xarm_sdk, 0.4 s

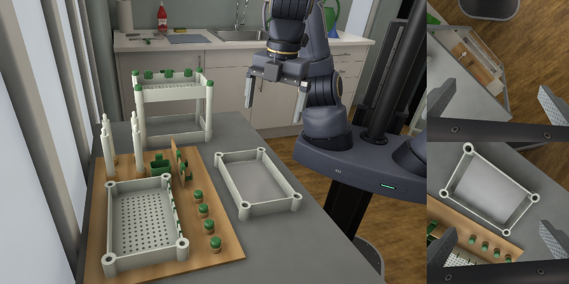R 400 -255 239, 2 -1 -100, 10 99 -1, 110. L 366 91 292, 0 0 -100, 0 100 0, 110. Base. Camera 991 -99 506, -76 -39 -52, -48 88 4
right.set_servo_cartesian([399.9, -255.5, 238.8, -179.6, 1.0, 174.2])
right.set_gripper_position(850)
left.set_servo_cartesian([366.3, 90.8, 292.3, 180.0, -0.1, -180.0])
left.set_gripper_position(850)
base.move(0.0, 0.0, 0.0)

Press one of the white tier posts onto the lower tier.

right.set_servo_cartesian([439.8, -346.9, 233.5, -178.6, 4.2, 158.5])
right.set_gripper_position(455)
left.set_servo_cartesian([366.4, 90.5, 292.3, 180.0, 0.0, -180.0])
base.move(0.0, 0.2, 0.0)
